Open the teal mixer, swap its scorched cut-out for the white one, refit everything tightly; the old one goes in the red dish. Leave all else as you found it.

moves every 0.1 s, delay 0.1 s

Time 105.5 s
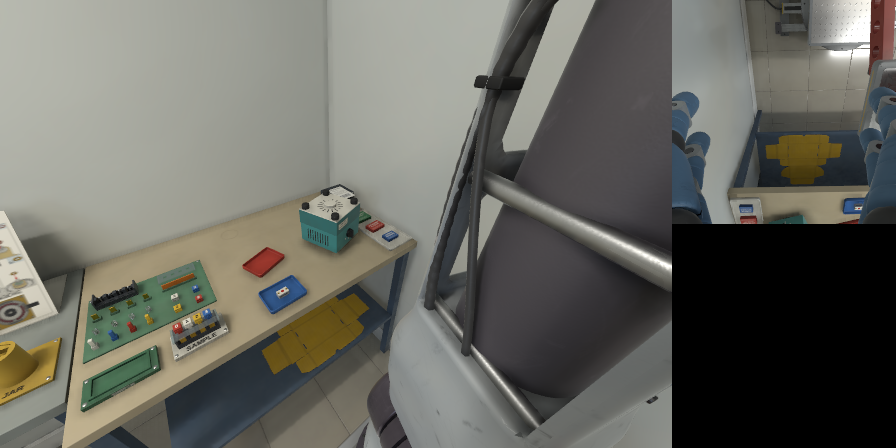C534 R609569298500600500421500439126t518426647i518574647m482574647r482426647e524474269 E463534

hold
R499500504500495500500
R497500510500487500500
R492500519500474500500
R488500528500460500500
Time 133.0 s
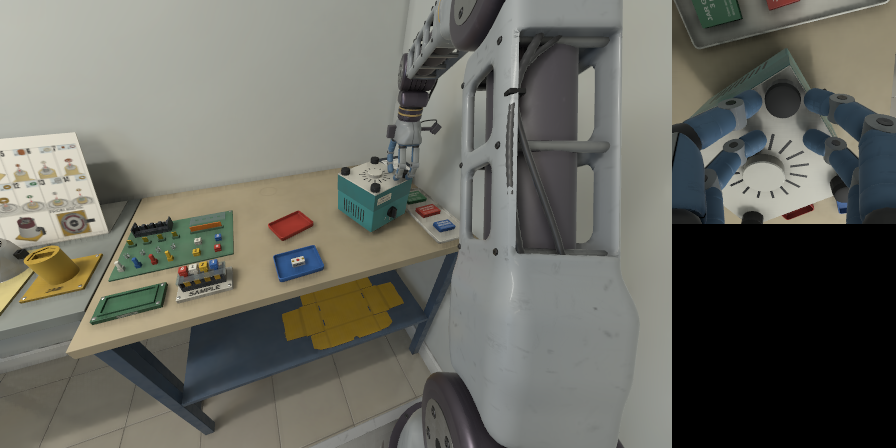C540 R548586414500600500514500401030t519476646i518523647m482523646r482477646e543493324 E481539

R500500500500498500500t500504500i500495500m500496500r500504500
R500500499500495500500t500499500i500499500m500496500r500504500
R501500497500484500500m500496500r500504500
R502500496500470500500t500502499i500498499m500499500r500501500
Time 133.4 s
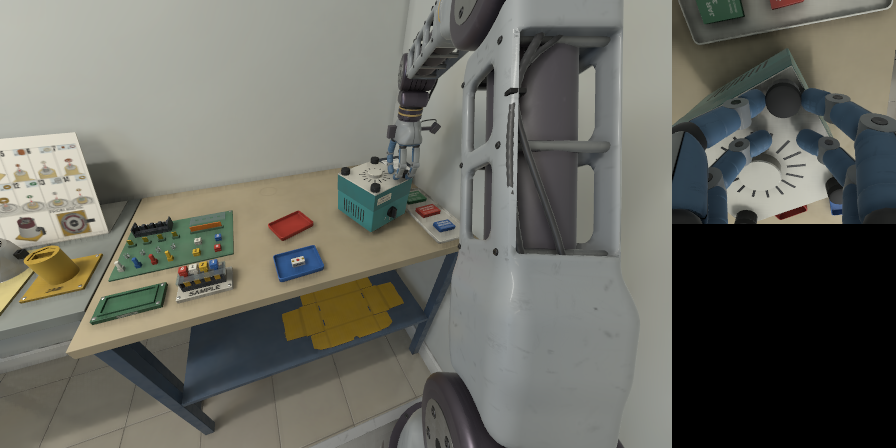C540 R548586414500600500522500402026t519479647i518521647m482517646r482482646e543493323 E481539

R504500494500456500500t500509497i500489496m500493497r500508497
R505500493500447500500t500515495i500479492m500484493r500516493
R507500494500442500500t500518493i500473488m500479490r500521490
R508499496500441500500m500485493r500515493
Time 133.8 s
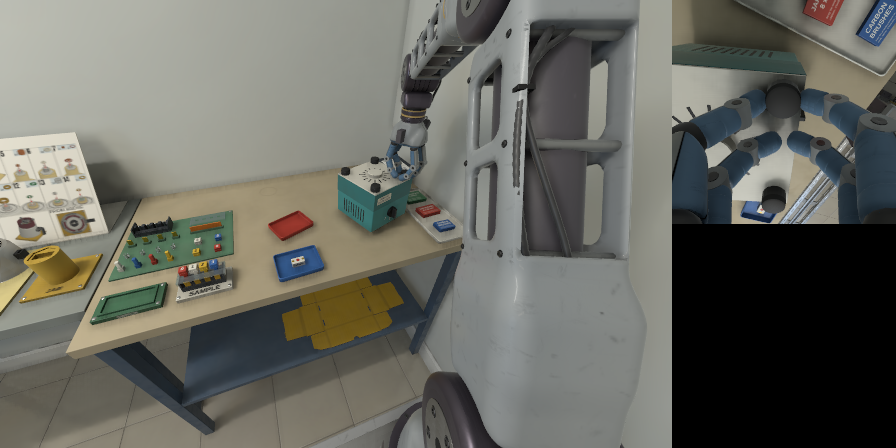C540 R550586411500600500578500437022t519481646i518519646m482506642r482493642e544492322 E481539

R509499498500441500500t500518493
R510499499500441500500i500474489m500489495
R509499502500440500500
R508499504500440500500
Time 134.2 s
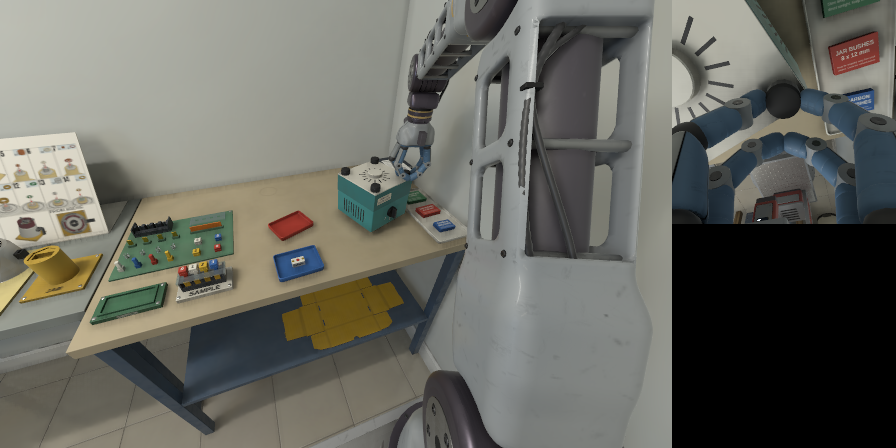C540 R554586410500600500598500520021t519481646i518519646m482505642r482494642e545491321 E481539

R508500506500441500500
R507499507500441500500
R504499508500441500500
R502500509500441500500
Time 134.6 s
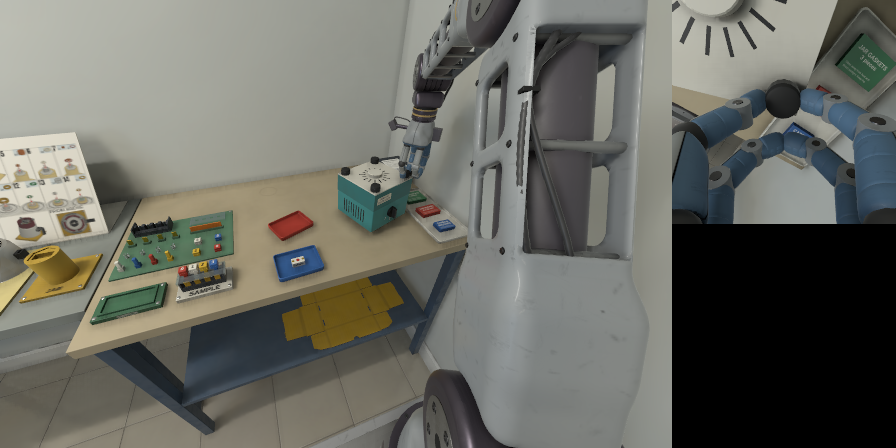C540 R557585413500600500547500588021t519481646i518519646m482505642r482494642e547493322 E481539

R501500509500441500500
R499499509500440501500
R496499509500440501500
R495500508500441500500
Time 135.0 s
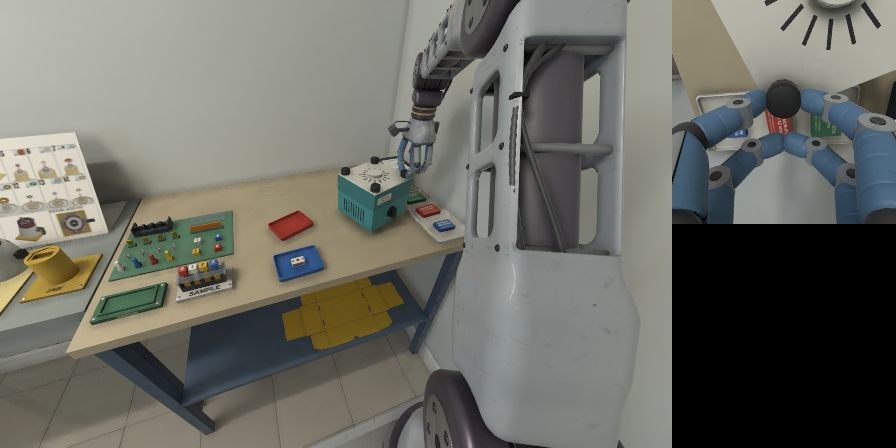C540 R557586416500600500462500592021t519481646i518519647m482505642r482494642e547495325 E481539

R493499506500441500500
R492499505500441500500
R491500503500441500500
R491500501500441500500
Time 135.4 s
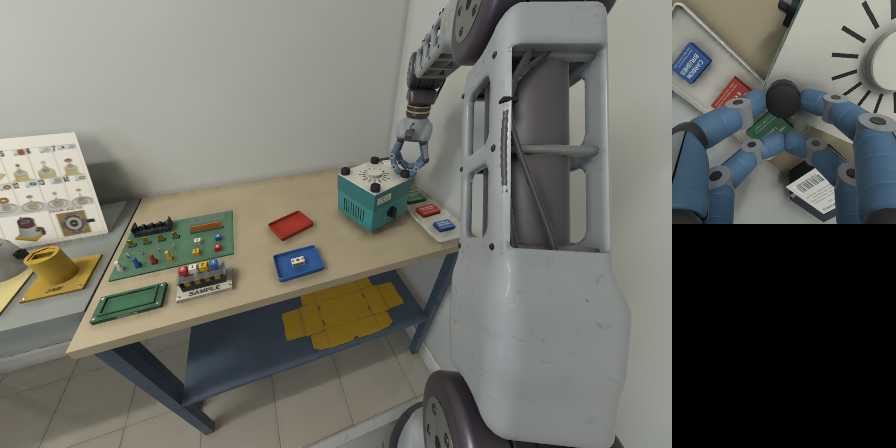C540 R554585419500600500405500530021t519481646i518519647m482505642r482494642e546497328 E481539

R491499499500441500500
R491499497500441500500
R492499495500441500500
R493500494500442500500
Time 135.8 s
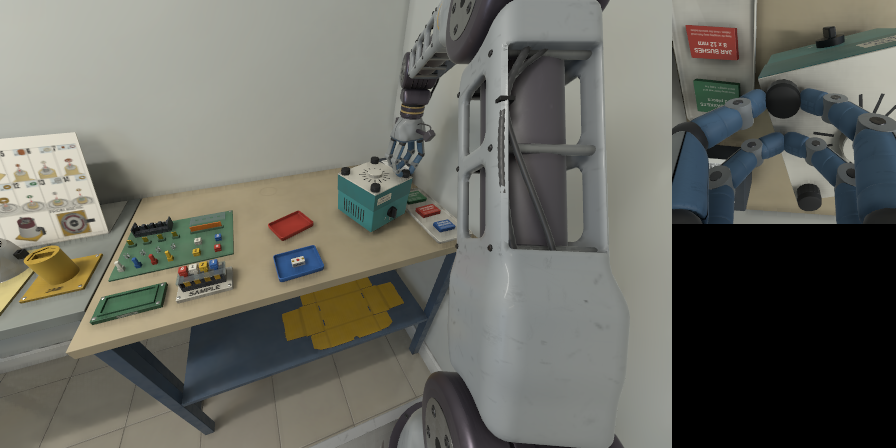C540 R551585419500600500416500446021t519481646i518519647m482505642r482494642e544497327 E481539

R495500494500450500500
R497499495499462500500
R499499497499479500500
R500500499500492500500
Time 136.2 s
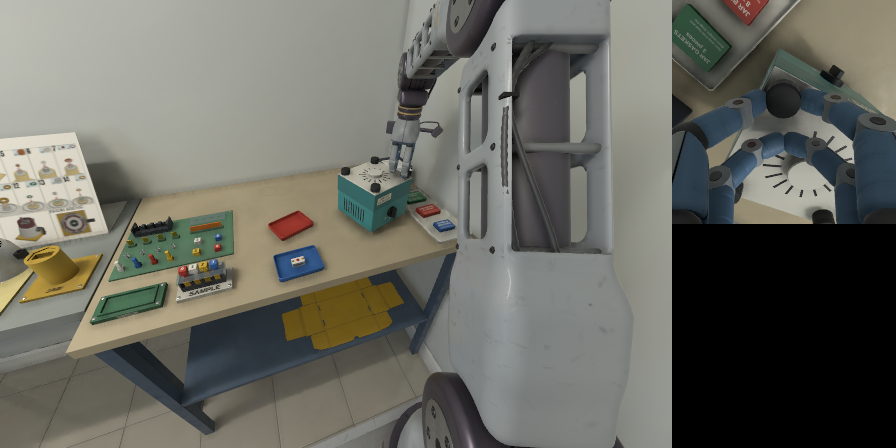C540 R549585416500600500467500406021t519481646i518519647m482505642r482494642e543495325 E481539

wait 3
R500499500
hold
R501498500
hold
hold
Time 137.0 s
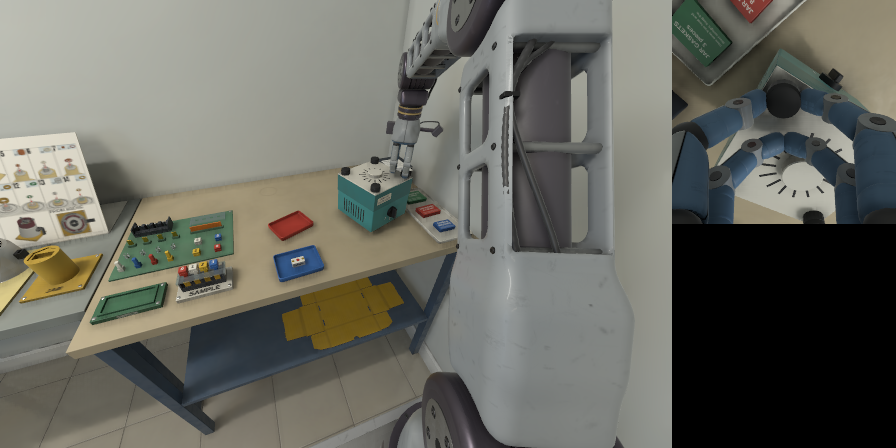C540 R549585416500600500470500405021t519481646i518519647m482505642r482494642e543495325 E481539

hold
R500499500500501500500t500509497i500486496m500494498r500506498
R500499500500504500500t500499500i500499500m500499500r500501500
R501499502500516500500i500501500m500501500r500499500
R503500504500530500500
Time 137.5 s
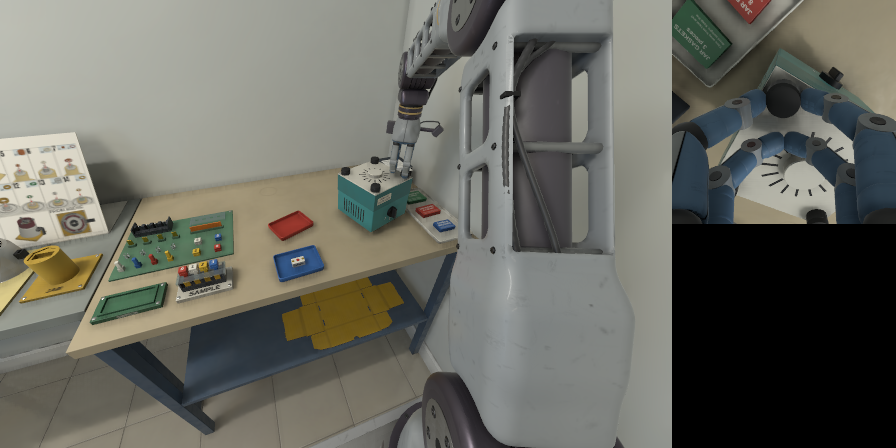C540 R549585416500600500465500407024t519480647i518520647m482506643r482493643e543495325 E481539

R504500506500543500500t500500499i500500499m500501499r500499499
R506500506500551500500t500499500i500501500
R507500505500554500500t500495500i500504500m500505501r500495501
R508500503500555500500i500505499m500512503r500489503
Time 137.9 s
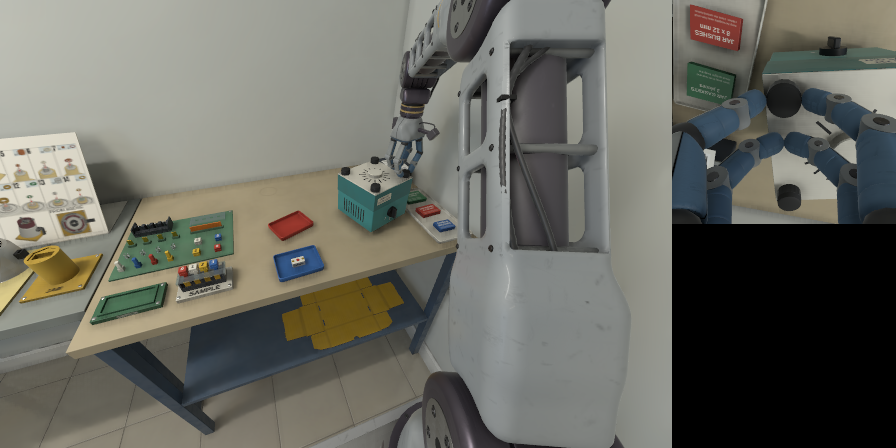C540 R551585419500600500415500448027t519479646i518522647m482507642r482492642e544496327 E481539

R508500502500556500500t500497500i500503499m500513503r500488503
R509501500500556500500t500501500i500500499m500511503r500490503
R508501498500556500500t500501500i500499500m500507502r500494502
R508500496500556500500r500496501
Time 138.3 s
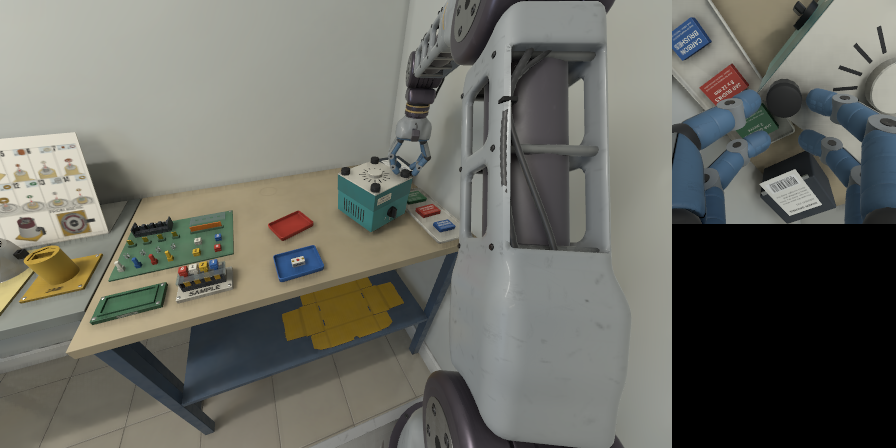C540 R555585419500600500404500527033t519476647i518525646m482521646r482479646e546497328 E481539

R507500495500555500500
R506500494500555500500
R504500493500556500500
R503499492500556500500m500501500
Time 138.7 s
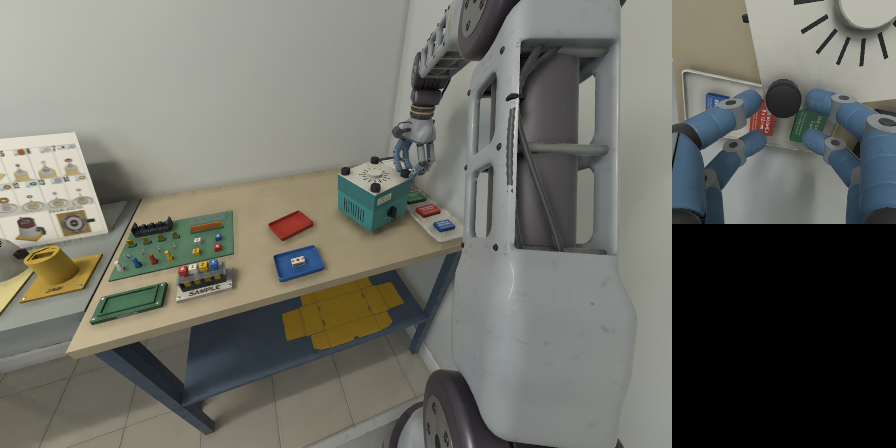C540 R557585417500600500455500589032t519476647i518524646m482523646r482477646e547496326 E481539

R501500491500556500500
R499500491500555500500
R497500492500555500500
R496500492500556500500
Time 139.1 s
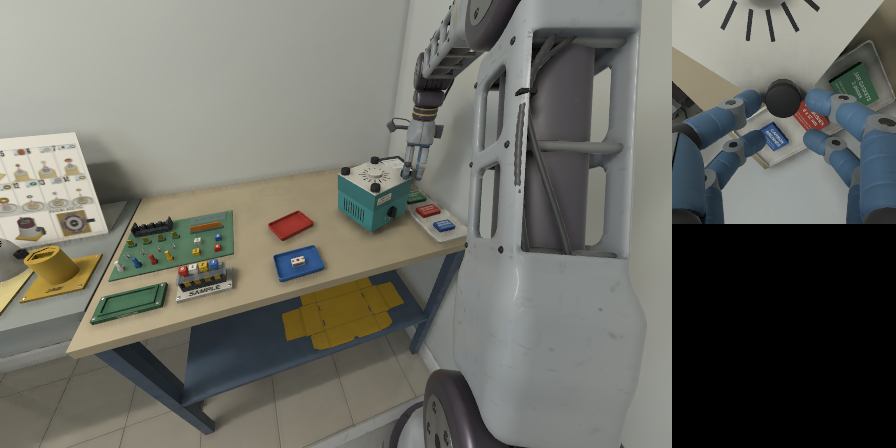C540 R558585413500600500535500594032t519476647i518524646m482524646r482476646e547494323 E481539

R494500493500556500500
R493500495500554500500
R493500497500547500500
R495500498500537500500
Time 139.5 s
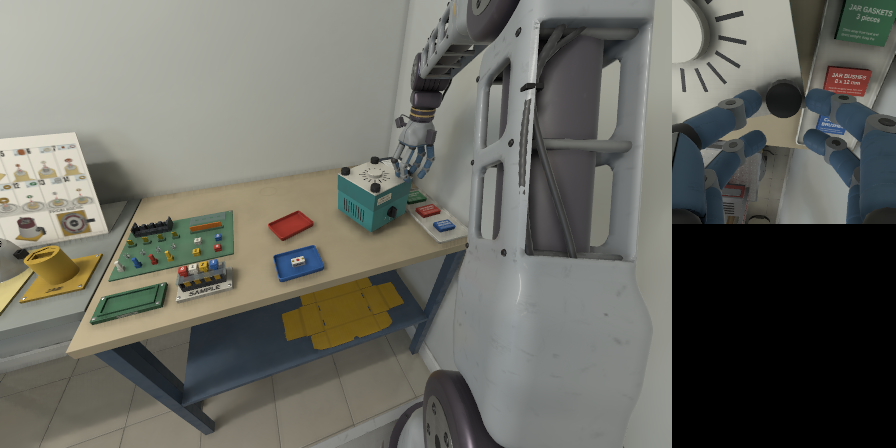C540 R555585411500600500592500540032t519476647i518524646m482524646r482476646e546492321 E481539

R497500499500522500500
hold
R500500500
hold
